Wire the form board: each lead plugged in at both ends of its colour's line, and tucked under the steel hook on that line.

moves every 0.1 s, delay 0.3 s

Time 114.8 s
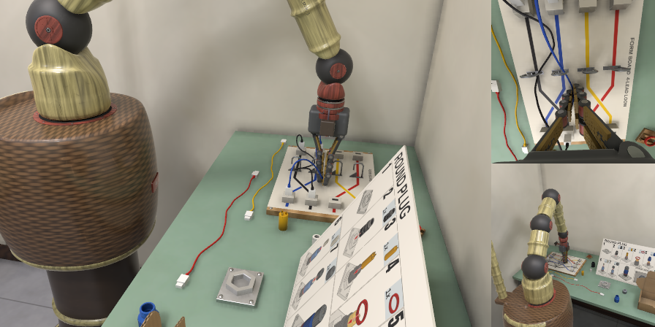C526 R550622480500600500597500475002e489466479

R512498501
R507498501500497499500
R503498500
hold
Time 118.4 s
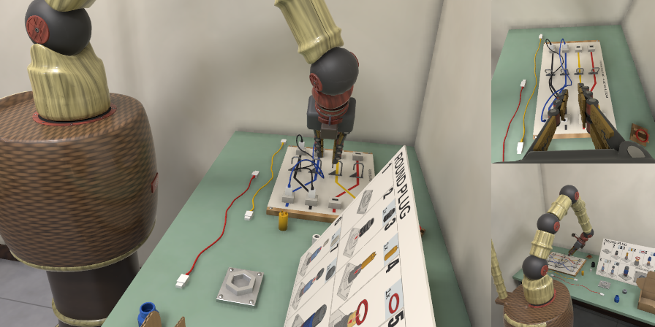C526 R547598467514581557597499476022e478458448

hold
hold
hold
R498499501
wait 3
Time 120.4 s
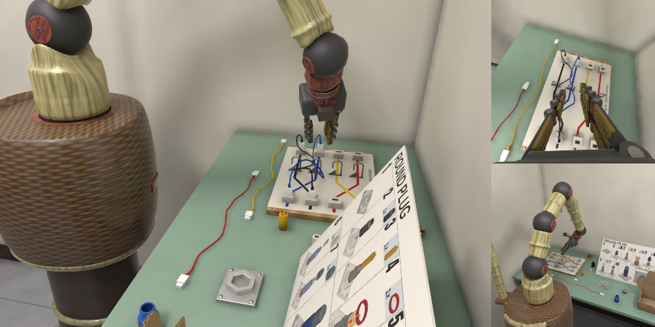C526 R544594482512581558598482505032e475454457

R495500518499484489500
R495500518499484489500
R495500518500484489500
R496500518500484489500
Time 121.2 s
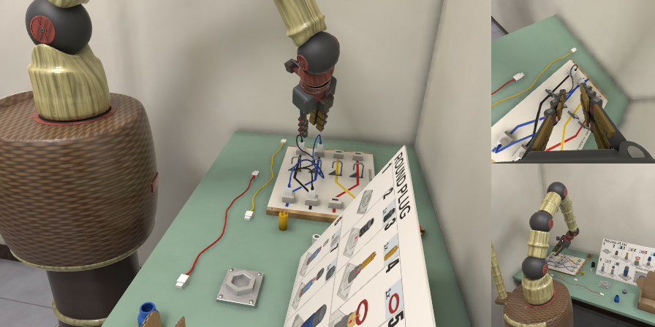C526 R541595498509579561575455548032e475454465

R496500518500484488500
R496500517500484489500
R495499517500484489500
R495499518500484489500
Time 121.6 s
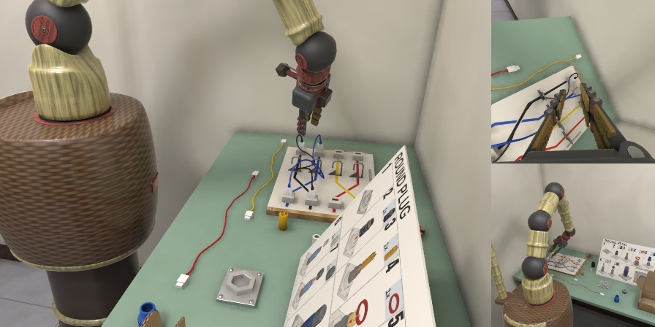C526 R540596505507579561554446564032e475455469

R495500518500484488500
R495501517500484488500
R496500517500484488500
R496500517500485489500
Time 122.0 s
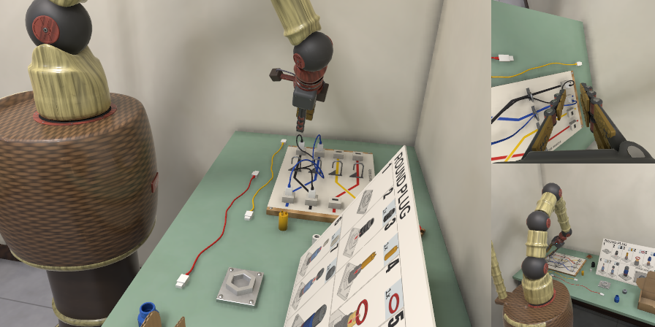C526 R538596514505578562525439575032e475456474

R495500518500484489500
R495500517501484488500
R496500517501484488500
R495502515501485488500
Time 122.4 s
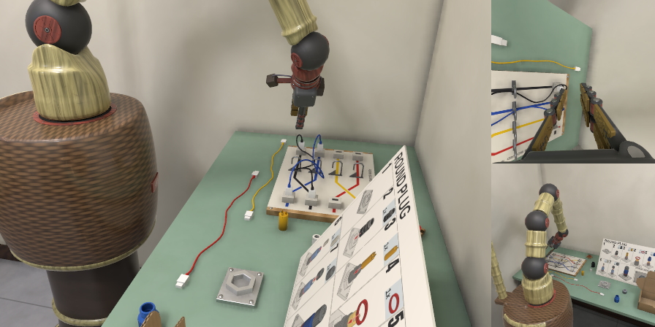C526 R537597521504578563501437578032e475456477

R496503514501485488500
R496506513501484488500
R497507512500484488500
R496509511500484489500
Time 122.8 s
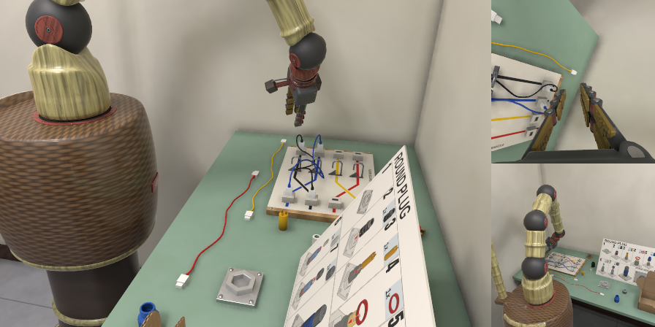C526 R535598528502577564473439574032e475458480

R497508511501485488500
R496509510501485488500
R496509509501485488500
R497509510501484488500
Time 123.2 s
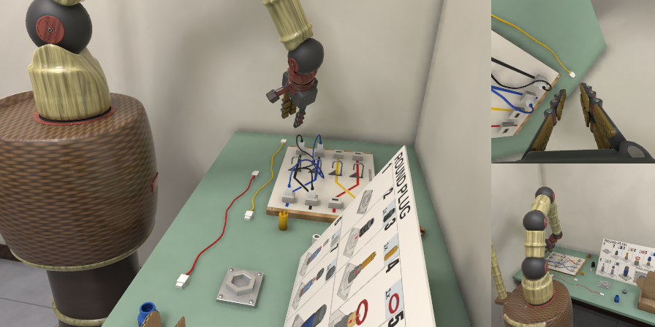C526 R534602533500576565447445565032e476461483

R497509510502484488500
R497509510502485488500
R496509509501486488500
R497510509501487489500
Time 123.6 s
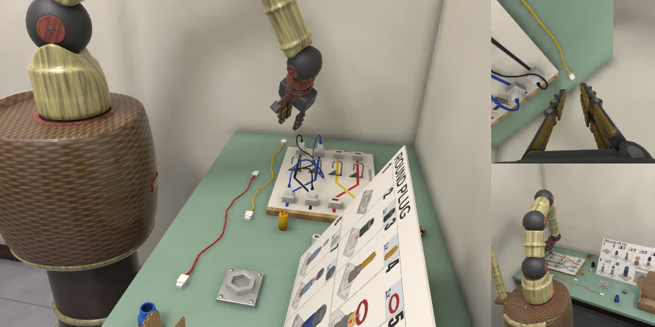C526 R533606538499576565426455550032e478466486

R497511508501488490500
R498511506501491493500
R498509503501494495500
R499506501500497497500
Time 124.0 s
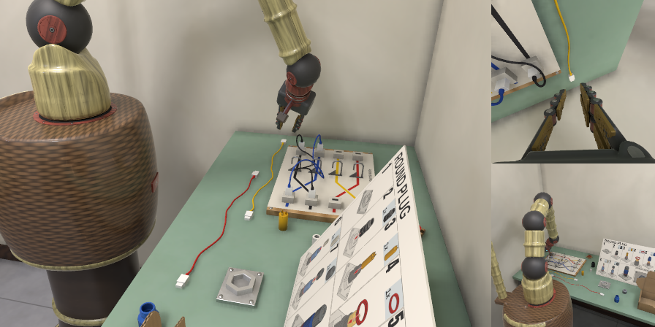C526 R532611542497575566411468532032e479470488

R498504500500499498500
R499502499
hold
hold
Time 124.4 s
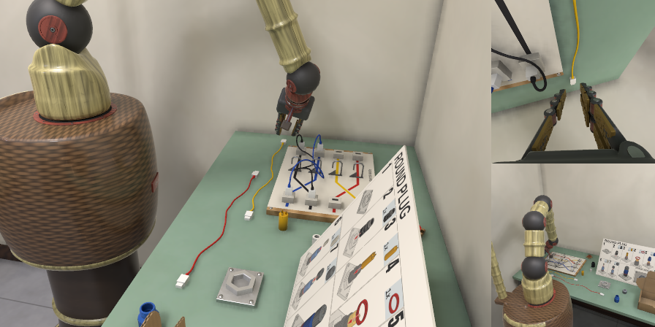C526 R532615544496574567406475522032e481474489

hold
hold
hold
hold
R499497499
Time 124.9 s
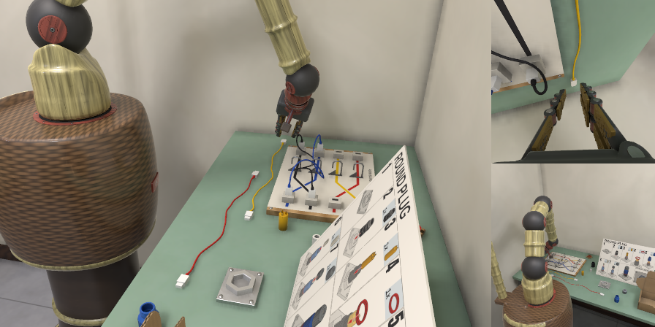C526 R532616544497574567406476522032e481475489

hold
Re518496502
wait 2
R498502501502501500500
R497506504505502499500
R496511507507504498500
R496514508507504498500
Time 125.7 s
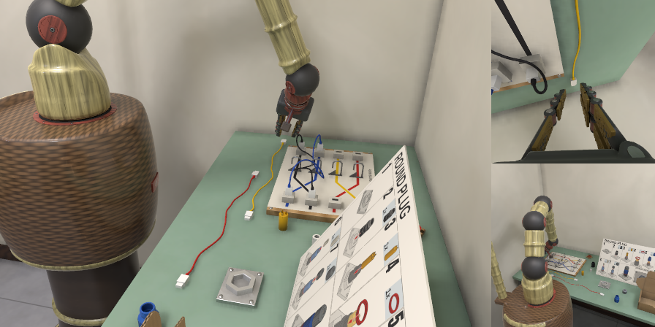C526 R532616544497574567406476522032e481474489

R495515507505503498500
R497513505
R498508503501501499500
R498505501
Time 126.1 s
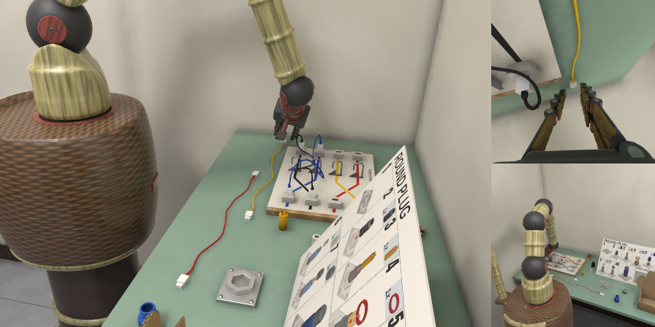C526 R531621547501569572406475525032e482480489

R497503500
hold
hold
R498501499500500501468
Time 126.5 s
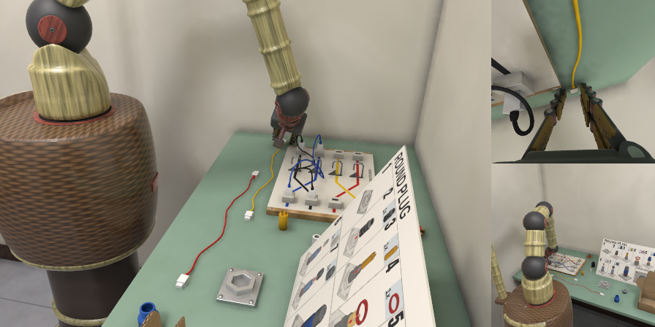C526 R531625549503567574406476525031e483484490

R499499499
hold
R498499499
hold
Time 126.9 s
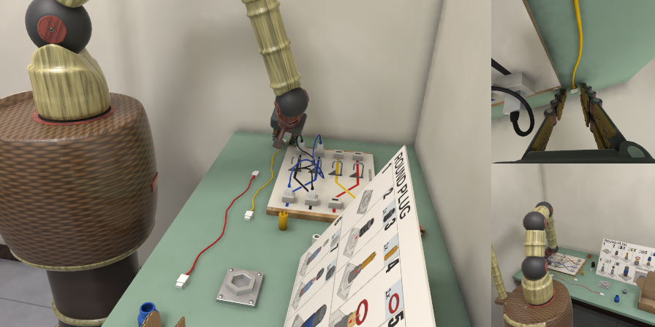C526 R531625548504567574406477526031e483484490

hold
hold
R501499498499500500500
hold
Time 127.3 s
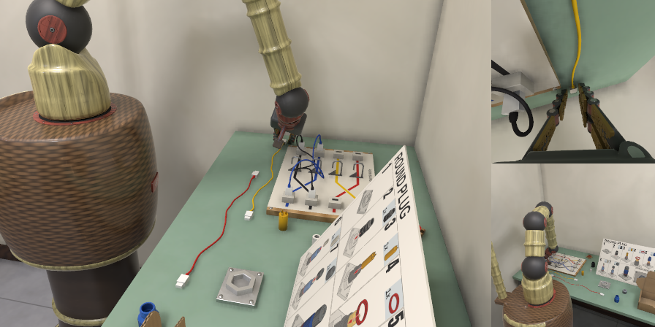C526 R530624549503567575406476525022e483484490

hold
hold
R500498499
R500496499
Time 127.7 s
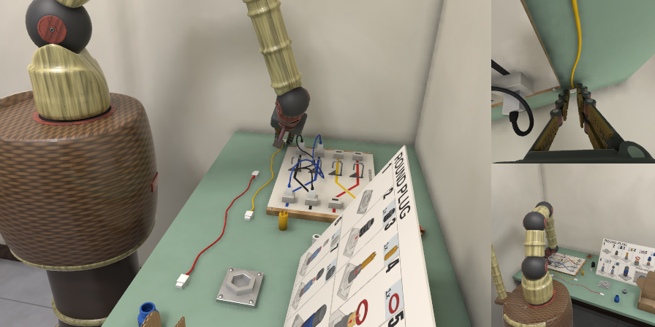C526 R530624549502567574407475525015e483484490

R500493499
R499489499
R499486498498501500500
R499484498497503501500
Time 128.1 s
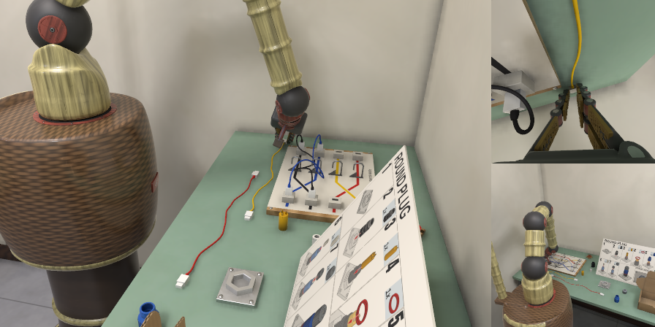C526 R531624548503567574406476526015e483484490

R498482498495504502500
R498480497495505502500
R498476496494507502500
R498473495493508503500
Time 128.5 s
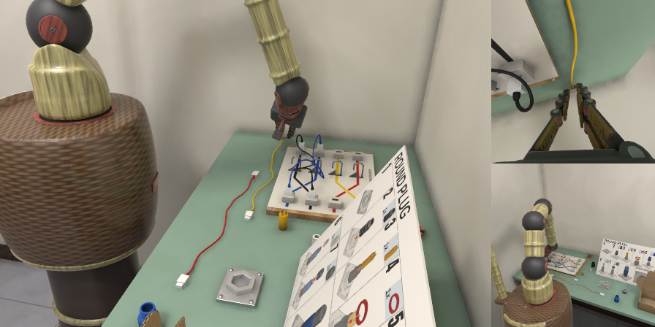C526 R531619548504569572407476529015e480479490

R498469493491510504500
R497468492491512505500
R497466492491514505500
R496465490490515505500
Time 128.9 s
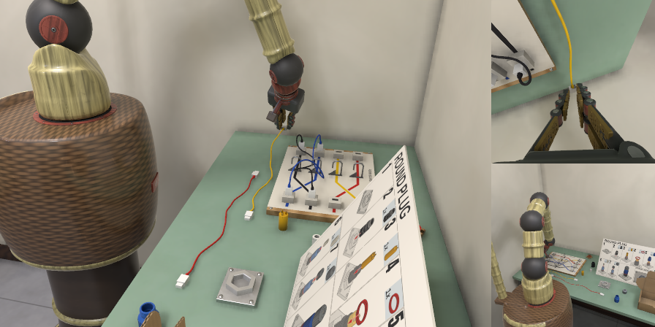C526 R530610547509576564412476541015e473468491

R496463489490516505500
R496461488491517506500
R496460488492517506500
R496460487493518506500
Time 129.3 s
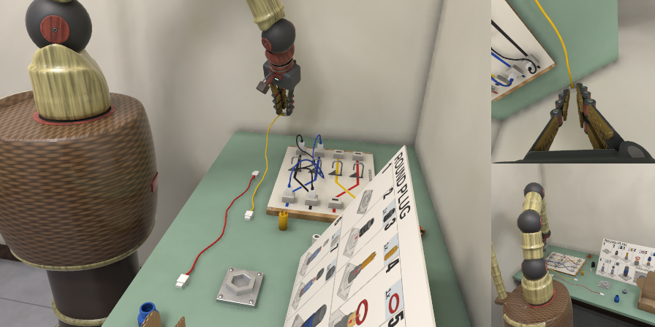C526 R529596543515585551424477561015e463453492

R496460487494518506500
R496458488494518507500
R497458488494518507500
R498458487495519507500
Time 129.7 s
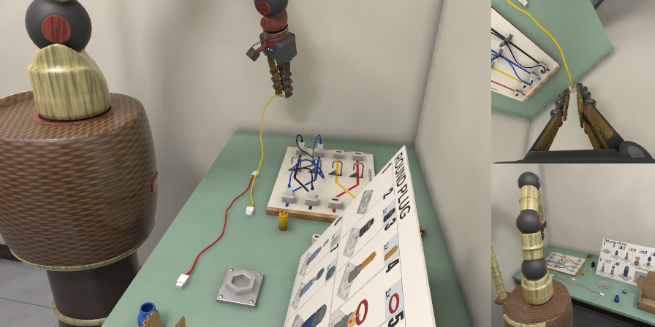C526 R527580538520591537444479580015e451438492

R498457487496520507500
R498456487496520507500
R499456487497519507500
R500456487497519507500
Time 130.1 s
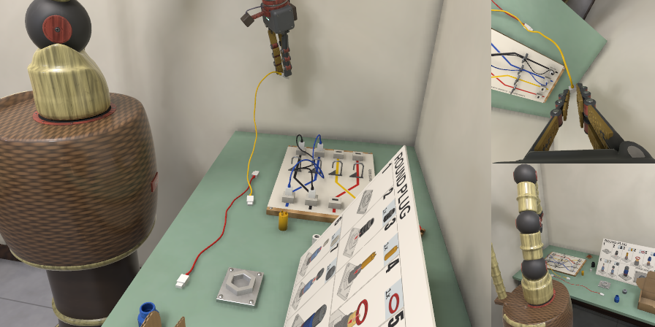C526 R527564534519595526468481593015e441429490

R502456488498519507500
R502456488498519507500
R502455488499520507500
R501455488500520507500
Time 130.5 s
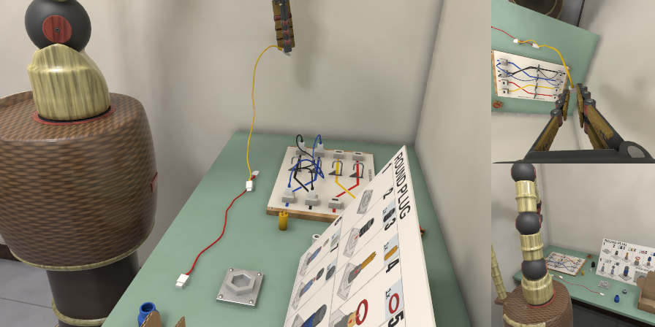C526 R526546529516597517496483598015e432424488

R501455488500520507500
R502455488500519507500
R504457488501519506500
R506459488501519506500
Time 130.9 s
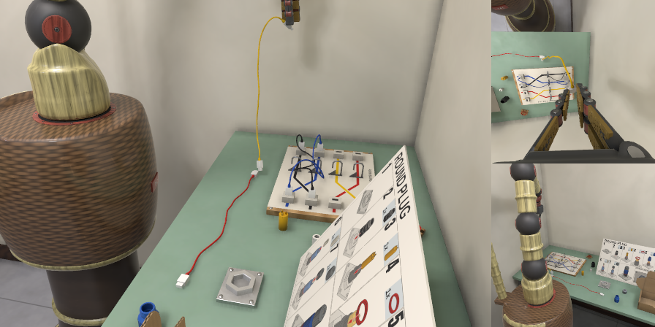C526 R527528524511598513525484596015e427422485

R509462488502520506500
R513466488502520505500
R517472489503519505500
R521474489503519504500
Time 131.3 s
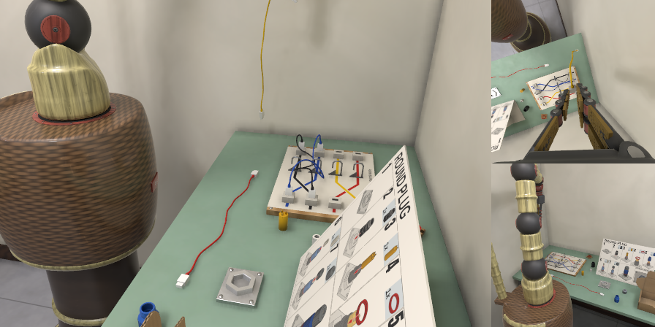C526 R530511520506599512551487585015e426421484

R525479489503520504500
R529482489503520504500
R533486490504520503500
R537490489504519502500
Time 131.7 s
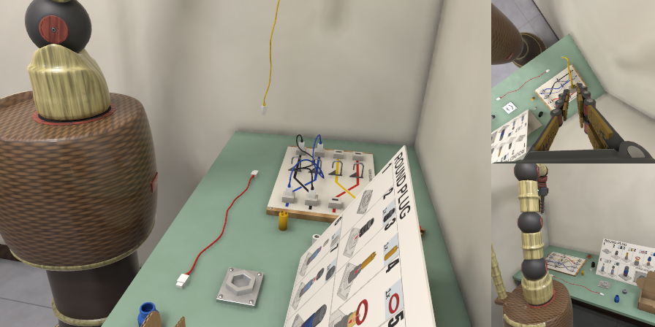C526 R537500516503599515573488567015e432423484

R540494489504519502500
R542496489505520502500
R543496490505520501500
R543496490505520500500
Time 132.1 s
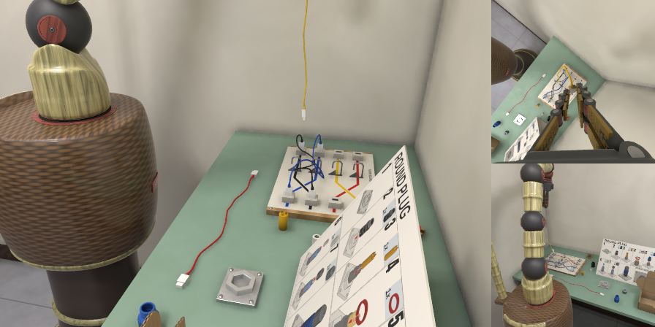C526 R552495512503598519589489543015e444427483

R542497490505520500500
R541498490505520500500
R539500490504520500500
R536502492504520499500
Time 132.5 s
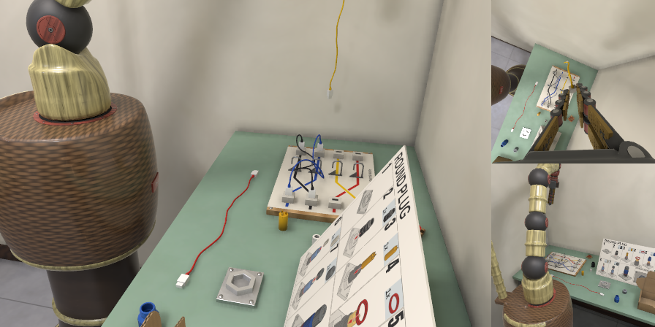C526 R570494508506597524598490516015e460435482

R530506492505520499500
R526509493505520498500
R521513494505520498500
R518516495504519498500
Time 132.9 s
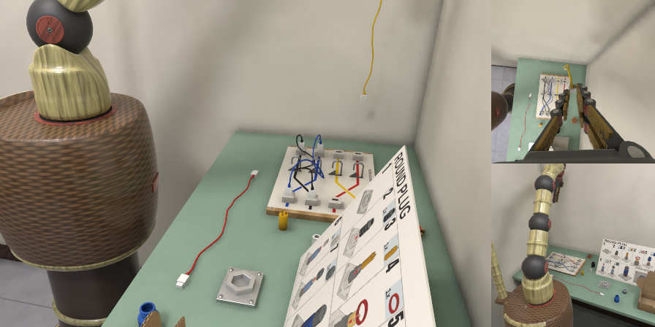C526 R587495505512595527599491487015e473445481

R513520496504519497500
R509523497503518497500
R504526497503517497500
R501530498503515498500
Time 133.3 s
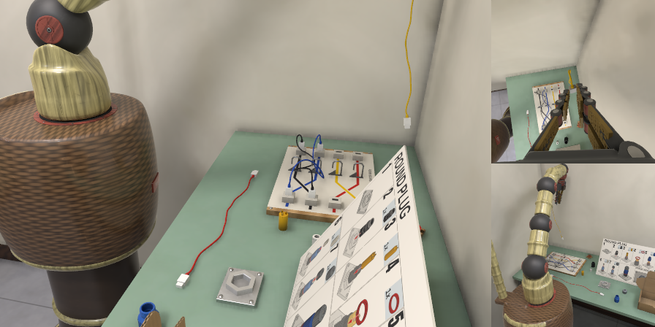C526 R596502503521593529591491460015e476448479

R499534498502513498500
R498535497502511498500
R495535494502508498500
R493535491502506499500
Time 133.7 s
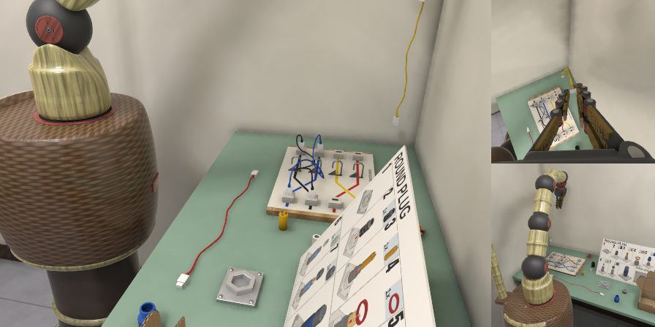C526 R599514502531591527579491439015e472444479

R490535487502503499500
R489536484503501499500
R486537480503499498500
R484537477503498498500
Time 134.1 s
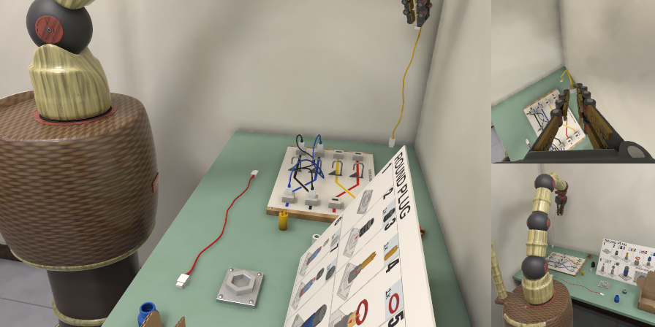C526 R597529500535590526572492431015e470443479

R482537473503497499500
R481536471504496499500
R479537468505495498500
R476538465505494498500
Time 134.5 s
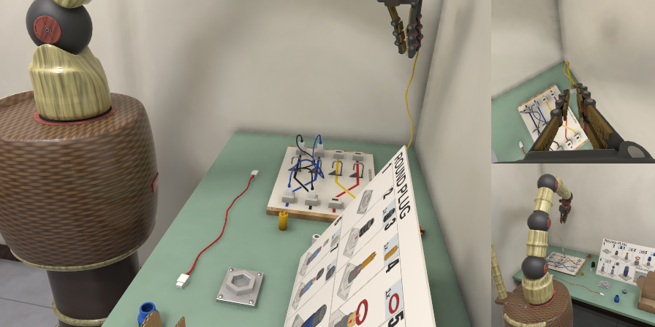C526 R592545492537588530572493431015e469443475

R476537463505493497500
R476535464506493497500
R479532469505494498500
R483527474504495498500
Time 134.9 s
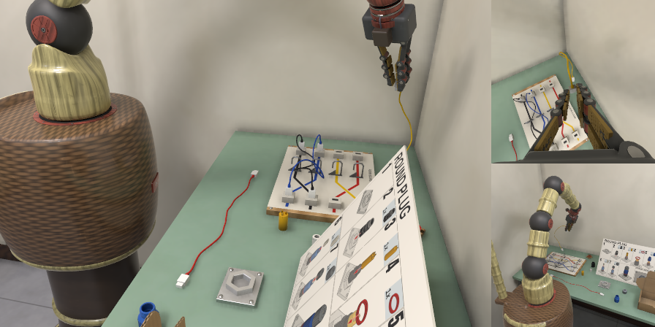C526 R584561479537585539577495437015e470446467

R487520482503497499500
R490513488502498499500
R495505494
R497500498500499500500
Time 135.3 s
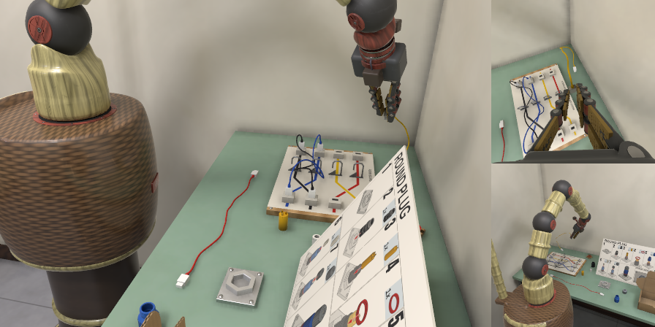C526 R576575466536580548582497443015e473452455

Re510501497
R499498501
hold
hold
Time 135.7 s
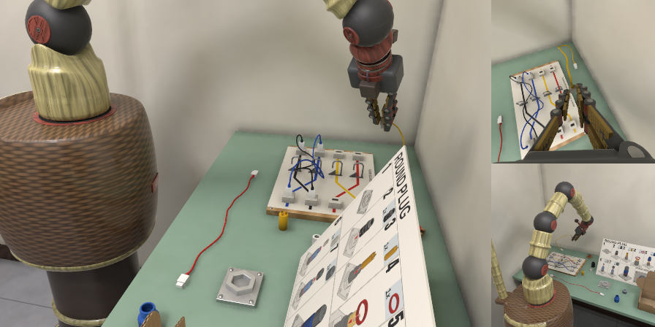C526 R575577464536579549583497444015e473453453

R497501498
R495506494501499499500
R492514489502498499500
R489520484504497499500
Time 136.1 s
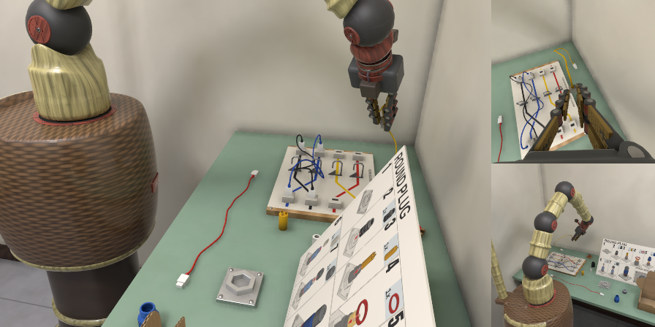C526 R575577464536579549583497444015e474453453

R486526480504496498500
R484530477504495498500
R484532478504495498500
R485531480504496498500
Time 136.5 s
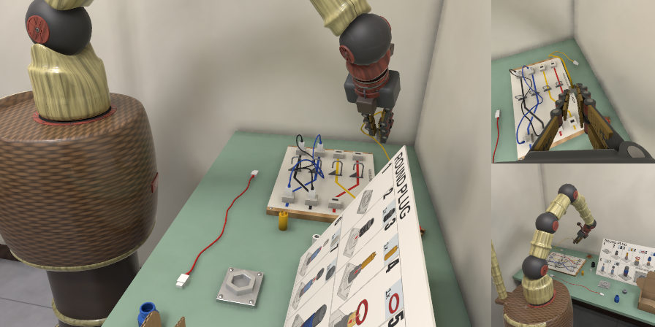C526 R571585458535577554585498448015e476459447

R488528484503497498500
R490524487502498499500
R491520491501498499500
R494516493
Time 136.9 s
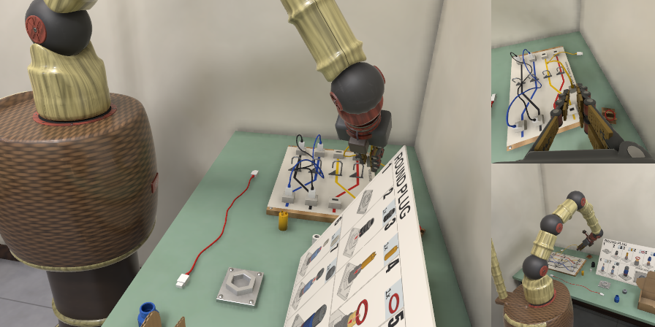C526 R566597450533573560588499453015e479467439

R495512495500499500500
R496510497501499500500
R497507498
R498504499
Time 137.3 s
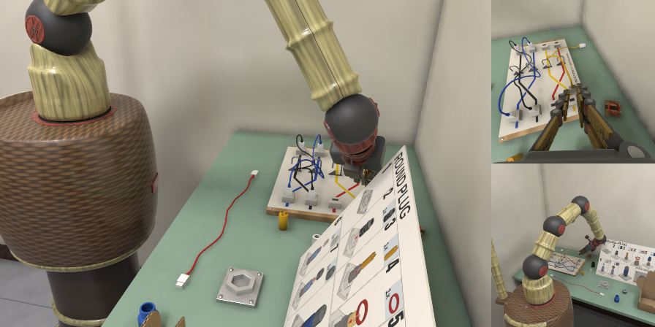C526 R563605446533571562589499455015e481474434

R498501500
hold
hold
hold
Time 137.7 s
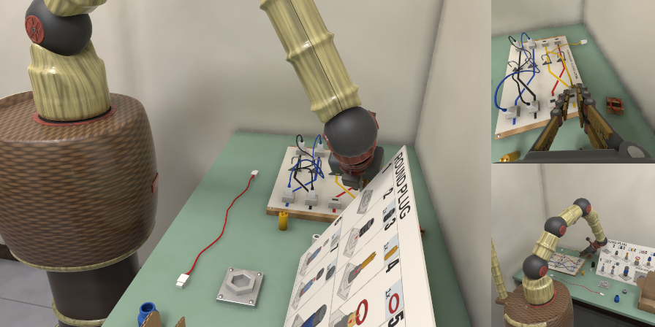C526 R563609445532571563590499455015e483477432

hold
hold
hold
hold
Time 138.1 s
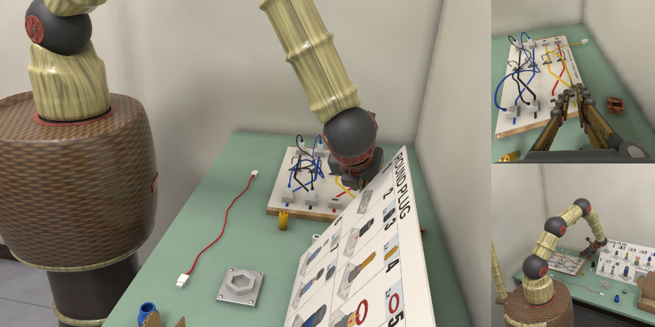C526 R563609445532571563590499455015e482477432

hold
R499498502
R499498503
hold
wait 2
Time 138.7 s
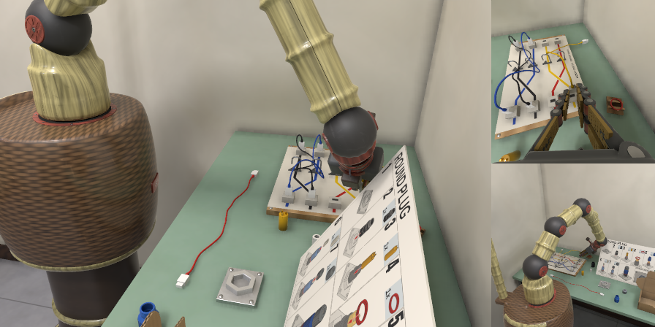C526 R563609445532571563590499455015e483477432

hold
hold
hold
R497504500
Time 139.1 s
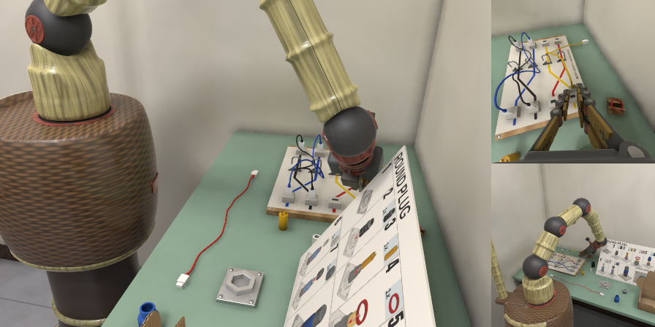C526 R563609445532571563590499455015e483477432

R496510498
R497512499
R499509500500500499500
R499506501
R499503501
R500501501
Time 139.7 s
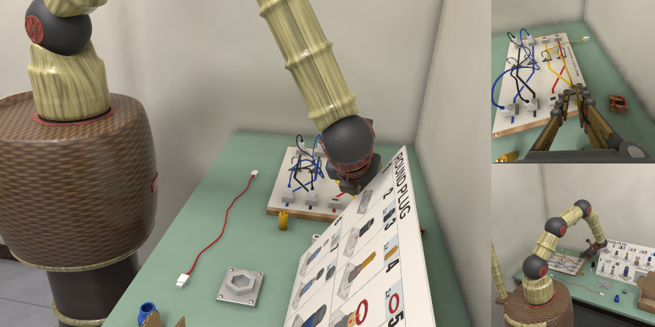C526 R562612445532571563590499456015e483480431

R500500502
R499501502
R499500502
R499500501
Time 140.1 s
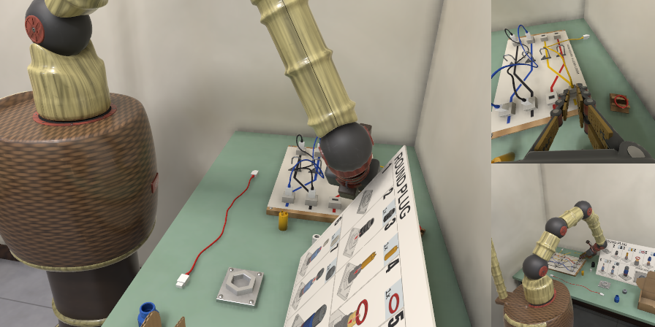C526 R562615445532571563590499456015e484482431

R500499501
R499499501
hold
hold
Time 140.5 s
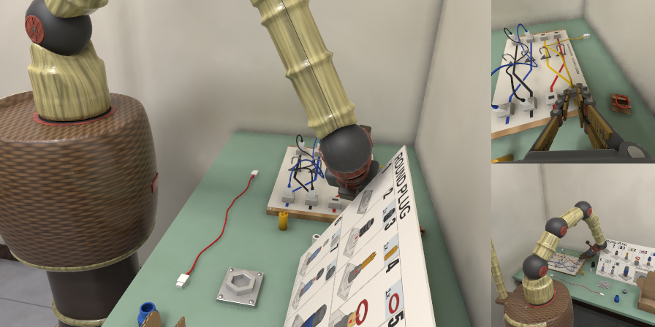C526 R562616445532571563590499456015e484482431

hold
Re509502497
R500499502
R500500502
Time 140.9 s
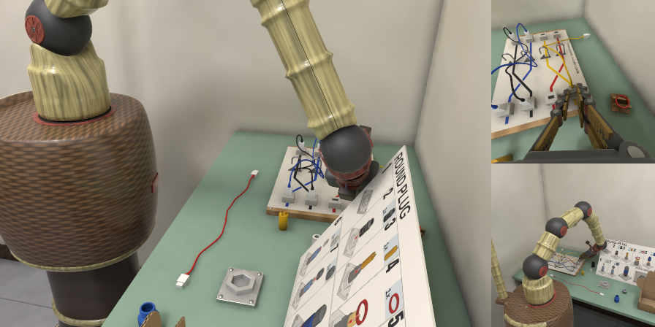C526 R562616445532571563590499456015e484482431

R499501502
hold
hold
R500501502
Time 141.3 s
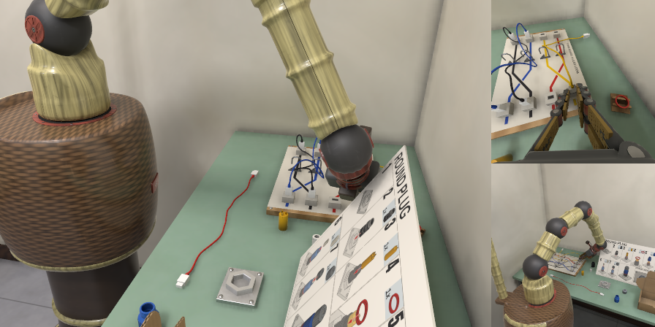C526 R562616445532571563590499456015e485482430

R501501502500500501500
R501501502501501502500
R501502502501503503500
R499502502501503502500
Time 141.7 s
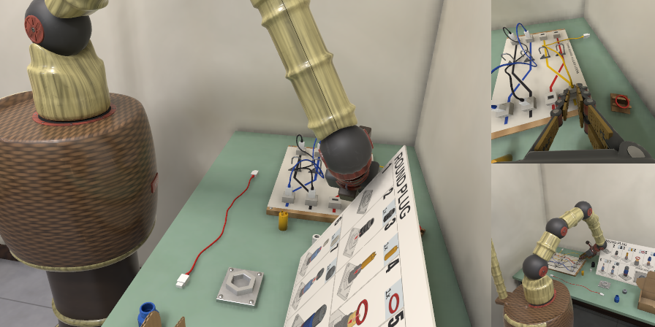C526 R562616445532570563590499456015e485482430

R498502502500503502500
R497502503
R497502503499500500500
R497501503498496497500
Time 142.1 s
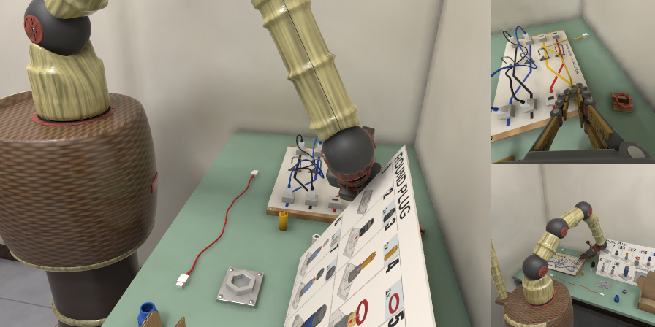C526 R562616445532570564589502453015e485483430

R497501503497494495500
R498501503497494495500
R499502503
R500503503500500501500
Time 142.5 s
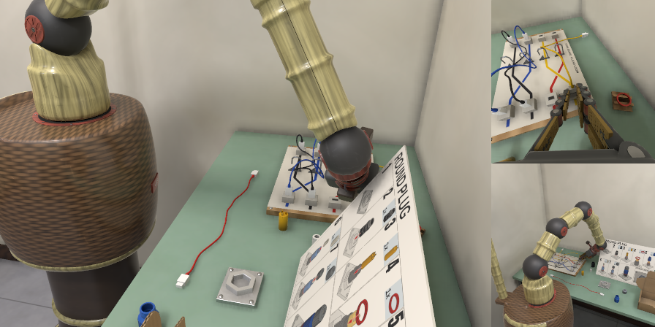C526 R562617445532570563589501454015e485483430

R500503503501502503500
R500503503501502503500
hold
hold
